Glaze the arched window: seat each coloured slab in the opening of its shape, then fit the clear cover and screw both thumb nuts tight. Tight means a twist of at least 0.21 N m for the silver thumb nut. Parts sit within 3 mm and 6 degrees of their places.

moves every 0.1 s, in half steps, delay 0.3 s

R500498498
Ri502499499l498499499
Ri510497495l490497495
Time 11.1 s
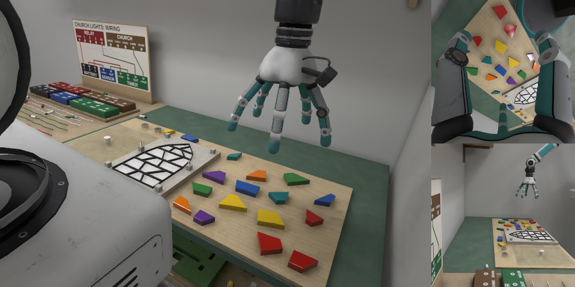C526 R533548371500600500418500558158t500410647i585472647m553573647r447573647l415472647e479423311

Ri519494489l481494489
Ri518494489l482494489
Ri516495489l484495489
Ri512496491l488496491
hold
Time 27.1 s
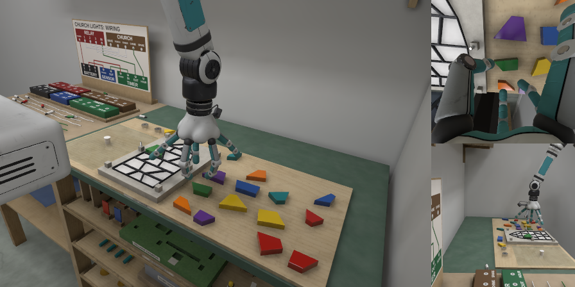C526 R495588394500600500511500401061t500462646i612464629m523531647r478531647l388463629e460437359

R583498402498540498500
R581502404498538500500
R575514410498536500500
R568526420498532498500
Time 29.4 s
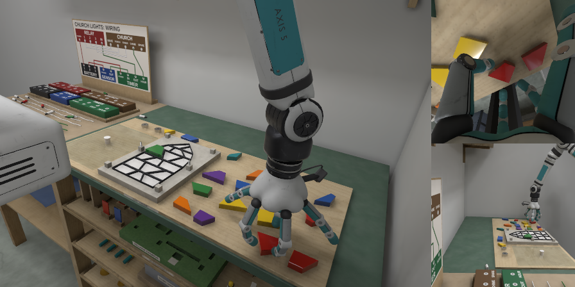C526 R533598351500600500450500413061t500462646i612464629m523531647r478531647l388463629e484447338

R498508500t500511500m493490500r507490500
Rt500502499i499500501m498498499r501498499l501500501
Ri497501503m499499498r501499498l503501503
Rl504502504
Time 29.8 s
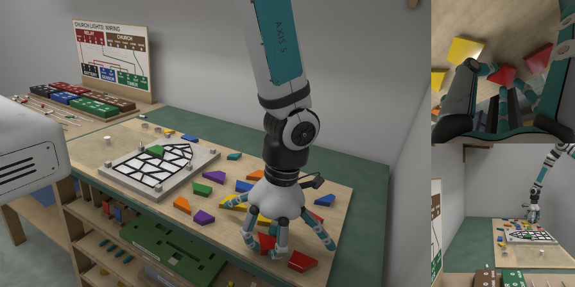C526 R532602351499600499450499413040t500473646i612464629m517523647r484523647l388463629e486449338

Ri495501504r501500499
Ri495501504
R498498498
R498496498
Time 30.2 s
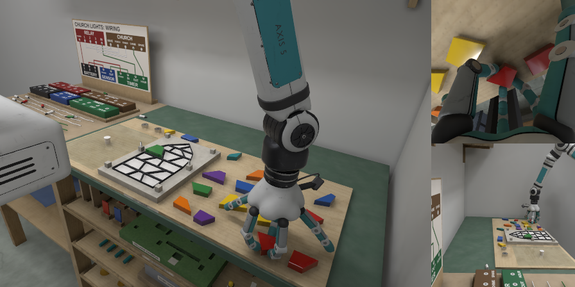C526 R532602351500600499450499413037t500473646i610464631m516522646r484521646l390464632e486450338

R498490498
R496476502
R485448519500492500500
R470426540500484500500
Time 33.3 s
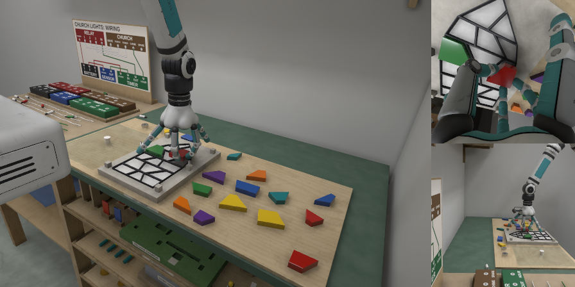C526 R479593424501600499546499411037t500473646i605466636m516522646r485521646l391465633e451444377

R500502498502502500500
R500506498
R500510496502502500500
R500512496
R500512496
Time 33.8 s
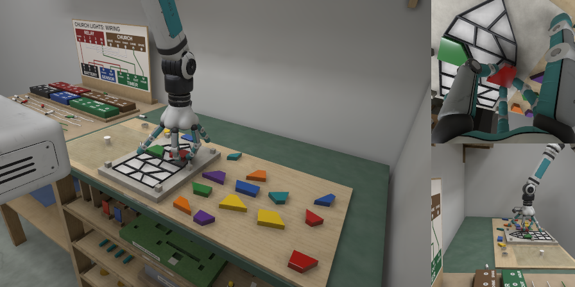C526 R479593424501600500545500411037t500473646i605466636m516522646r485521646l391465633e451444376

R500510498
hold
R502502498
hold
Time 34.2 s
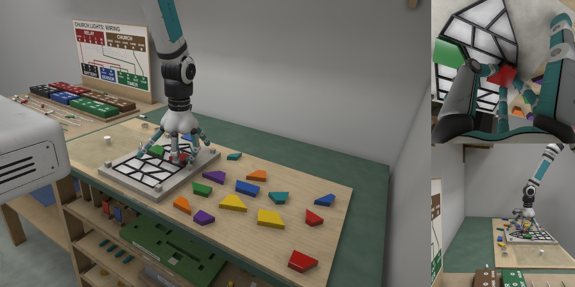C526 R479596424501600500545500411037t500473646i605466636m516522646r485521646l391465633e452446378

hold
Rr501500500
hold
hold
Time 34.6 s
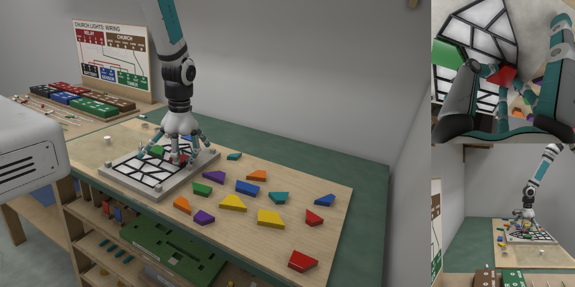C526 R479597424501600500545500411037t500473646i605466636m516522646r485521646l391465633e452447378

R500500498t500501500m500499500r501500500
Rt500499500m500501500r500501500
Rm500501500r499501500
R500498496t500499500m501501500
R500496496t500498500m501501500r499502500
R500492498t500498500m502502500r498503500
R500486498t500498500i504499497m501502500l498499498
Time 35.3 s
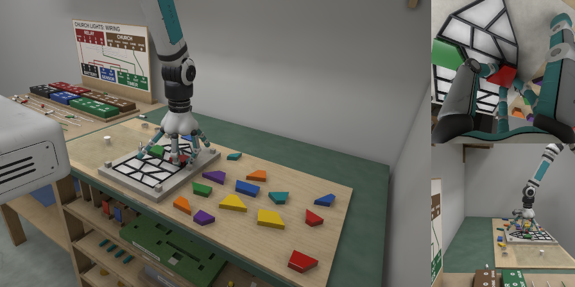C526 R479597424501600500545500411039t500472646i605466636m517522646r484521646l391465633e452447378

R500484496t500498500i506498495m501502500r498502501l497499497
R500486496i506498495l497499497
R502488498i505498496r499501501
Rl498499498
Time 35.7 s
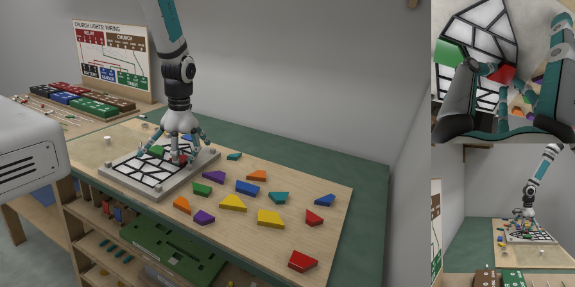C526 R479595424501600500545500411044t500470646i606466635m518524646r483524646l391465632e452446377

hold
hold
R500492498i501500499m499499500r501499500
R504484498500502502500t500504499i499500500m497497499r503496499l502501502
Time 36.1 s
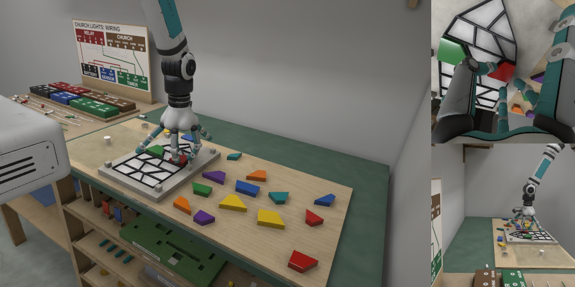C526 R479593424501600500545500411046t500469646i612464630m518525646r482525647l388464630e451444376

R520474505t500500501i501500499m499500500r501499500l499500500
R543472514498502502500t500500501i503499497
R574480530498502504500i504499496
R600492541496504506500r499501500
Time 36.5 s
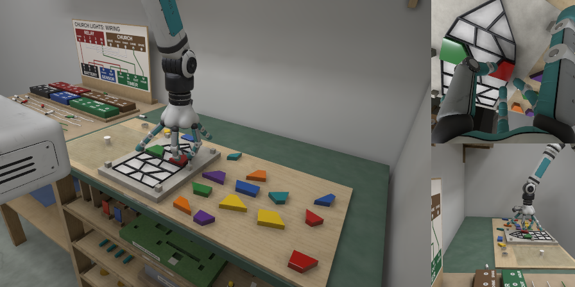C526 R479592424500600500545500410044t500470646i611464631m518524646r482524647l388464630e451444376

R617498546496504508500i504499496m501500500
R617502546496504506500i502499498
R610512542498504506500
R596526537498504504500i504499496
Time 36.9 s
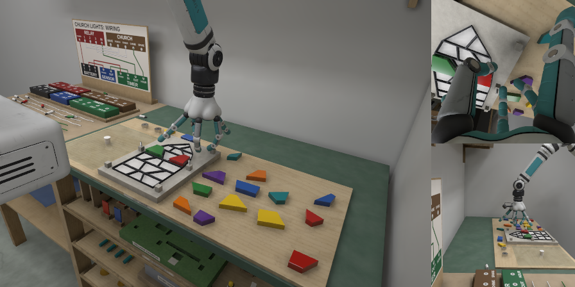C526 R494588430497600499543500410044t500470647i610464632m517525646r483524647l388464630e458448376

R565538525500502502500i504499496
R533542512
R510528503
R502510500
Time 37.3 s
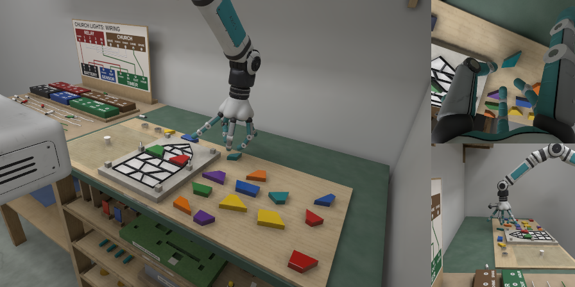C526 R519592441491600496540500408045t500470647i610464632m518524646r482524646l388464630e470466381

R500500500500500500500
hold
hold
hold
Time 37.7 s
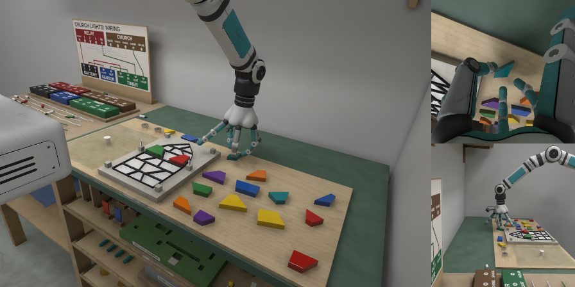C526 R522598442491600496540500408045t500470647i611464631m518524646r482524646l388464630e473474383

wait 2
R500504498502500498500t500502500i502499498m499499500r501499500
R500512498t500506500m497496500r503496500
R498516498t500509500m495494500r505493500
R500518498t500511500m494492500r506492500
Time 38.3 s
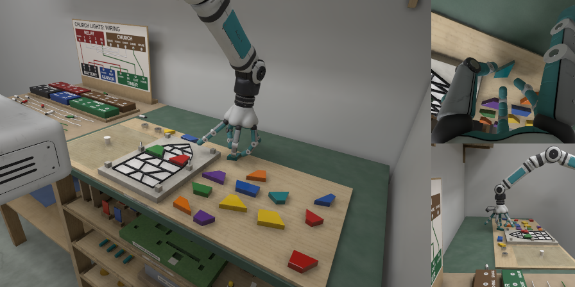C526 R522598442491600496540500408045t500470647i611464631m518524646r482524646l388464630e473474383

R500514498t500511500m493491500r507491500
R500508498t500507500m493490500r507490500
Rt500506500m497495500r504495500
Rt500504497i501500499m499498498r502498497l500500499
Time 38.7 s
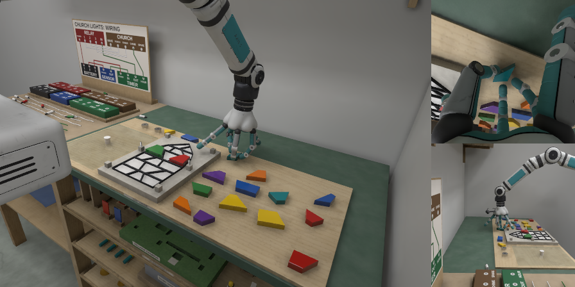C526 R522601442492600496540500408030t500479647i611464631m514519647r486519647l388464630e474476383

Rt500504497i499500500l501500501
Ri499500501l502500502
Ri499500501l501500501
hold
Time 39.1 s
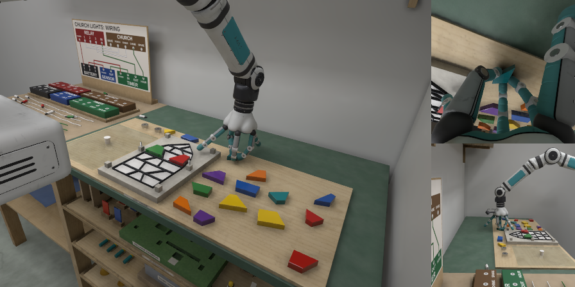C526 R522602442492600497540500408020t500483648i611464631m511515648r489515648l389464631e474477384

hold
R500492496
R498480496500498500500
R490452497500488500500
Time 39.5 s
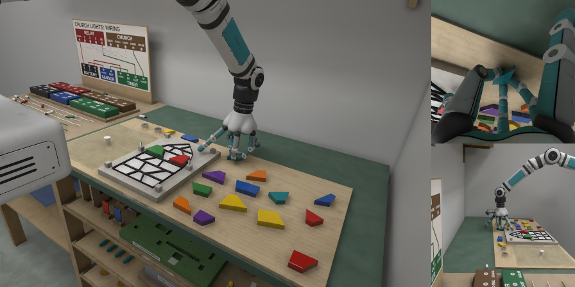C526 R522602442492600497540500408020t500484647i609464633m511515647r489516647l391464633e474477384

R478430495500474500500i499500500r501497499l501500501
R460432492500454500500
R441452489500434500500
R433474487500424500500i497501502
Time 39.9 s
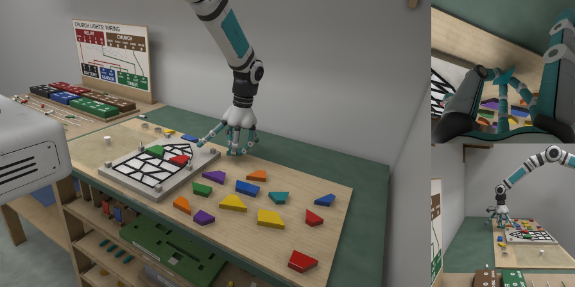C526 R520596442492600496546500411020t500484647i609464633m511515647r489516647l391464633e473473383

R433490487500422500500
R433498485498420500500
R431500486498420500500
R431498486500422502500
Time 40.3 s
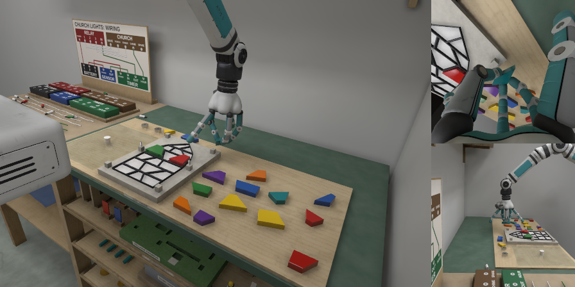C526 R508587440496600493582500443021t500484647i606465634m511515647r489516647l392464633e465460381

R433498485500422502500
R439506487500430500500
R449516489500442500500
R470522492500462502500
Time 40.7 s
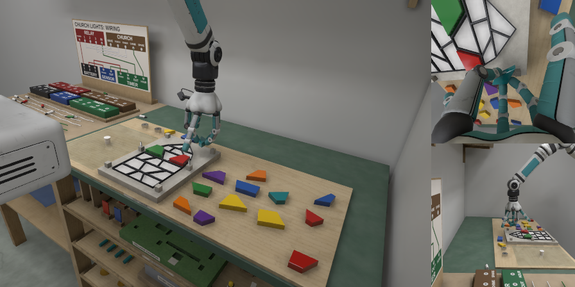C526 R495588437500600492600500492021t500484647i605466635m511515647r489515647l392464634e457453381

R488524495498484502500
R496516496500496500500
hold
hold
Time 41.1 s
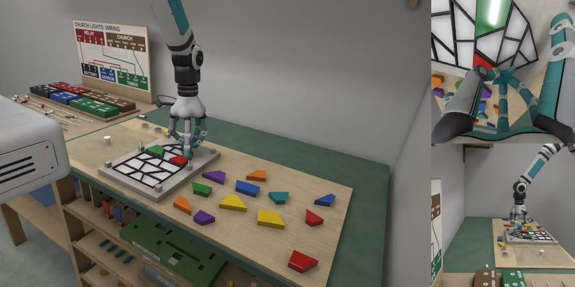C526 R485591436503600492594500534021t500484647i605466636m511515647r489515647l392464634e452450382

hold
hold
R502502498500500502500
R502506498
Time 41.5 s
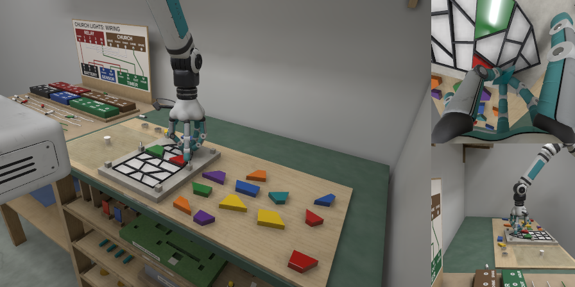C526 R484593435503600492593500536021t500484647i605466636m511515647r489515647l392464634e452451383

R500510496
R500512496502502500500
R500512496
R502508498
R500504498
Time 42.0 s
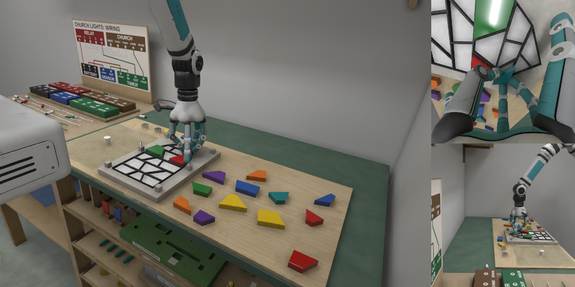C526 R484594435502600492593501536021t500484647i605466636m511515647r489515647l392464634e452452383

R500502498
hold
hold
Rt500502499m499499499r500499499
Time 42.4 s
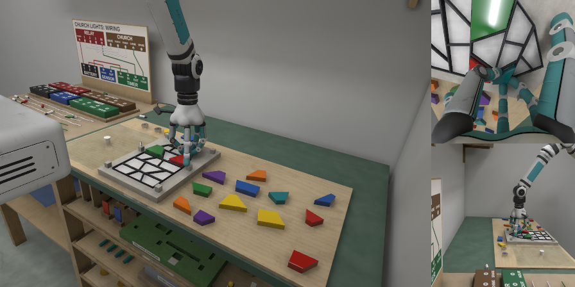C526 R484596435502600493594500535020t500483647i605466636m511515647r489515647l392464634e453454384

Rt500501500m500500501r500501500
Rt500499500m500501500
Rm501501500r500501500
R502496496t500499500m501502500r499501500
R502492498t500498500m502502500r499501500
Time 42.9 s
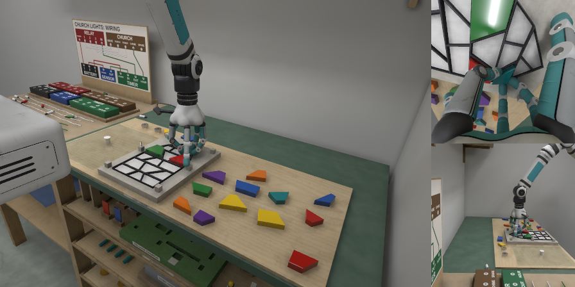C526 R484597435503600493593500535021t500483647i605466636m511515646r489515647l392464634e453454384

R500488498t500494500i501500500m503504500r497504500
R500484498i504499497r498503500l498499498
R500484496t500497499i506498496m501502500r499502500l496499497
R500488496i506498495
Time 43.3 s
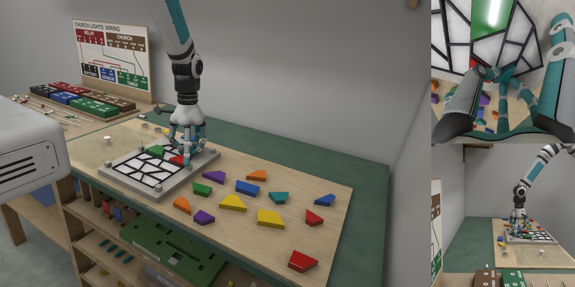C526 R484596435502600493594500535024t500481647i605466636m512517646r488517647l392464634e453453384

Rl497499497
hold
Ri501500499l498500498
Rl499500499
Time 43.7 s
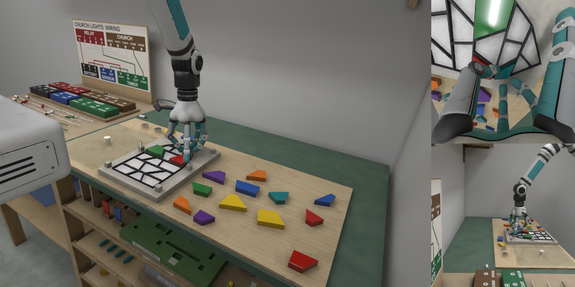C526 R484593435503600493593500535032t500477647i610464631m514520646r486519647l390464632e452452383

R500496498t500498500m501501500r499501500
R500492498t500494500m503504500r497504500
R502486494500498500500t500491500m505507500r495507500
R501476478500490502500t500491500m506508500r494508500
R500470458502478502500
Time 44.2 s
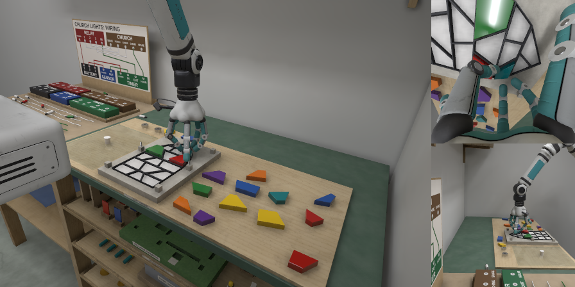C526 R484593435502600493593500535033t500476646i613463629m514520646r486520647l388463629e452452383

R500478424502458502500
R501490394504440502500m501501500r499501500
R500498378504432502500
R500498376502432504500
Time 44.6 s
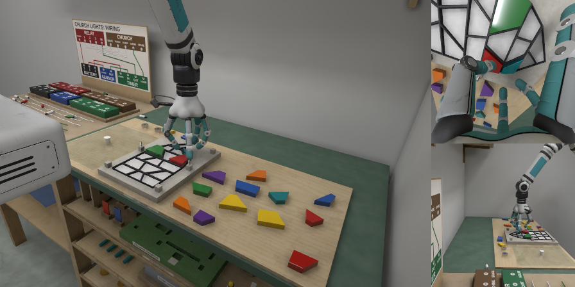C526 R484588429503600494588501547052t500466646i613463629m520528646r480528647l388463629e451447379

R500500378502432504500
R502502382502432504500
R500516390500438504500
R499530404500446504500
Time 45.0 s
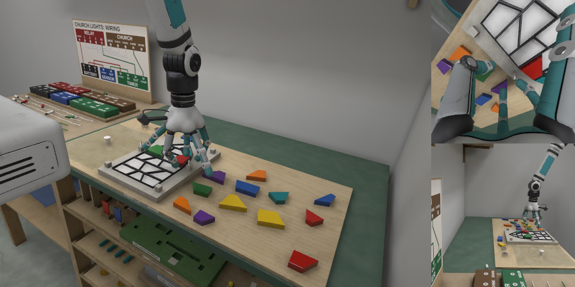C526 R484588407503600498561500580054t500466646i613463629m520528646r480528647l388463629e452437367

R499538436498464502500
R500538470498482500500
R500524492
R500510498
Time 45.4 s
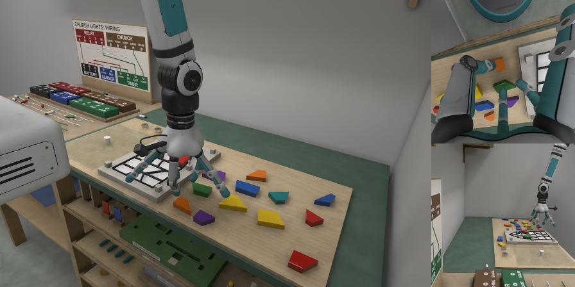C526 R484593382500600500516500599054t500465646i613463629m520528646r480528647l388463629e457434358

R500500498
hold
hold
hold
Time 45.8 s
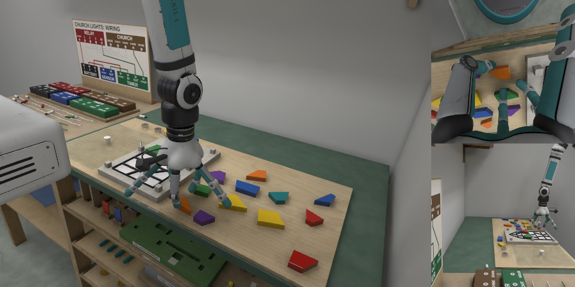C526 R484597381500600499511501599054t500465646i613463629m520528646r480528647l388463629e461438360

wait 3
R498500498
hold
hold
R500498498
hold
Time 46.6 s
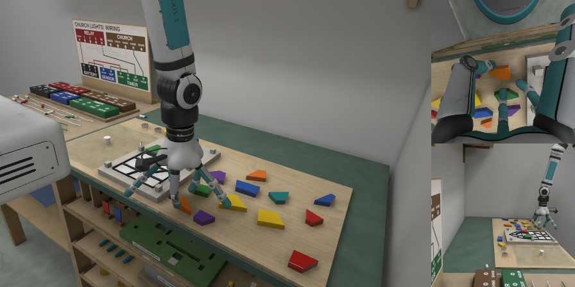C526 R484597380500600499511501599054t500465646i613463629m520528646r480528647l388463629e461438360

R500502498t500503500m499498500r502497500
R498508498502498500500t500506500m497495500r504494500
R498514498502496500500t500509500m495492500r506492500
R498518498t500510500m493491500r506491500
R500518498t500511500m493491500r507491500
R500512498t500510500m493491500r503495500
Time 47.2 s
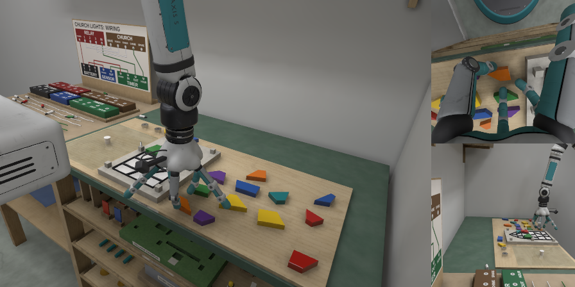C526 R484599380500600500510500599046t500470646i613463629m519526646r482525647l388463629e462438360

R500506498t500499500m499498500r501499499
Rt500502498i498501502m499499498r502496497l502501502
Ri496501504m499500498l504501504
Ri495502504m499501499l505502504
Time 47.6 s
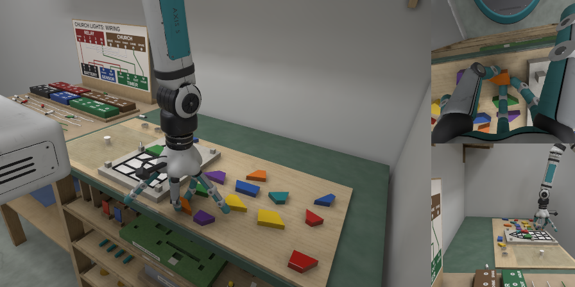C526 R484602381500600500510500600028t500479648i613463629m513517648r486519648l388463629e464441362

Rr502497499l504501504
hold
Ri498501502m498500500l503501502
R500496498l501500501
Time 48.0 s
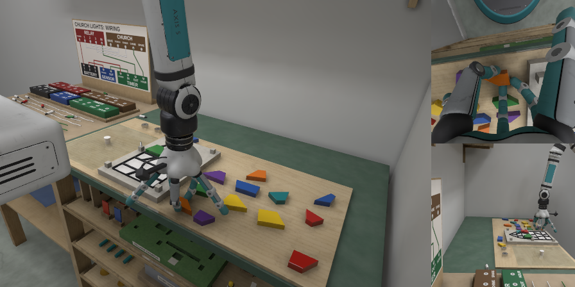C526 R484602381500600500510500600028t500478647i608465634m513517646r486518647l392465634e464441362

R500488498
R499466510i498500501l501500501
R496436530500498500500l499500499
R489428561
R483448595500498500500
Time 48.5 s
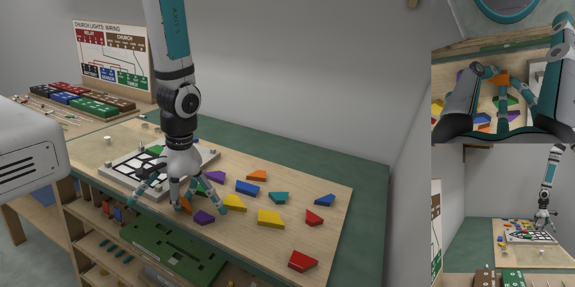C526 R484602380500600500510500600029t500478647i606466635m513518647r486518647l393465635e464441362

R480472619500498502500r503497498l501500500
R479490627500496502500
R478498625l502501502
R478500625502498500500
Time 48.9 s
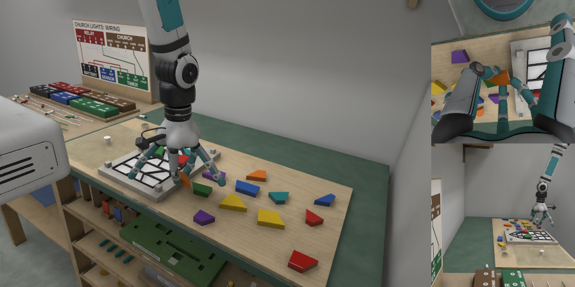C526 R482589393501600500509500600029t500478647i604466636m513518647r486518647l393465634e454434361

R478500621502496500500
R480506613
R485514589l499500499
R493522550
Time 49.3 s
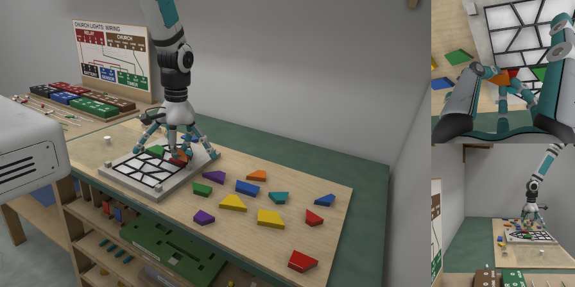C526 R477588421500600499507501600028t500478647i605466636m513518647r486518647l394466635e449440373

R499520518
R500510502l501500501
R500502498502498500500
hold
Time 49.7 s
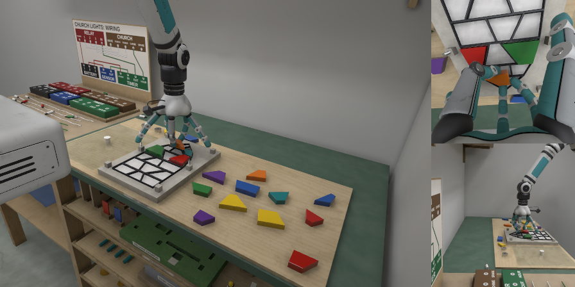C526 R473590440500600499505501600028t500478647i605466636m513518647r486518647l395466636e447449383

Rm499500500l498499498
hold
hold
Rm499500499l501500500
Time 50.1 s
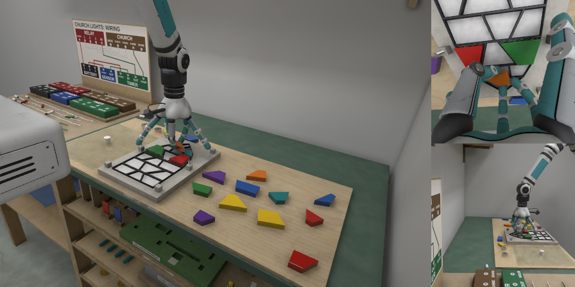C526 R473593441500600500504500600028t500478647i605466636m513518647r486518647l395466636e447450384

hold
R502496496l502501502
hold
hold
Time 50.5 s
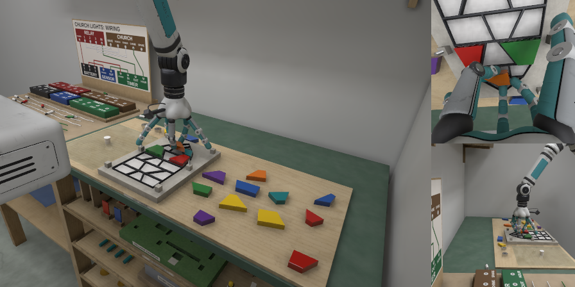C526 R473593441500600500504500600029t500478647i605466636m513518647r486518647l393465634e447450384

hold
R500502498500506500500l499500499
R498506500500510500500
R498510500
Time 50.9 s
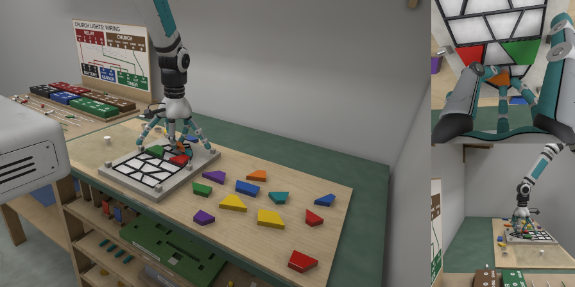C526 R473593441500600500504500600029t500478647i605466636m513518646r486518647l395466636e447450383

R500512498502504500500r502497499l501500500
R502510496
R502508496
R500504498
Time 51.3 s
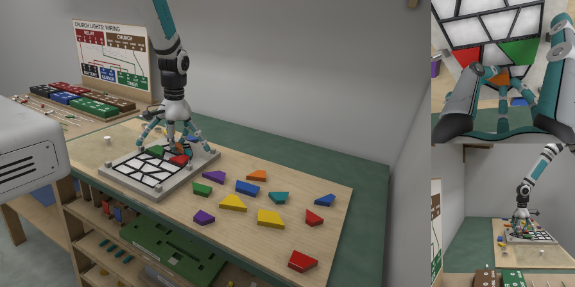C526 R473595441500600500509500600029t500478647i605466636m513518646r486518647l394466635e448451384

R500502498
hold
hold
R500500496t500502499
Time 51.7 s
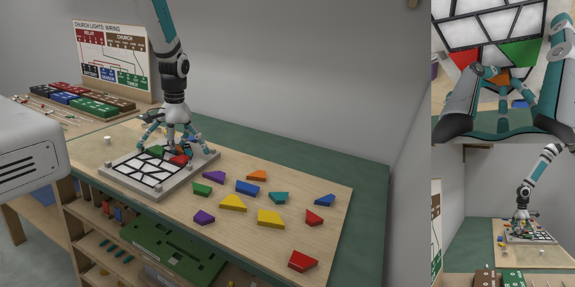C526 R473596441500600500510500600029t500478647i605466636m513518646r486519647l395466636e448452385

R500502496t500501500m499500500r501499500
R500500496t500499500m500501500r499500500
Rm501501500r499501500
R500496498t500499500r499501500
R500492498t500499500m501501500r499502500
R500488498t500497500m502503500r498503500
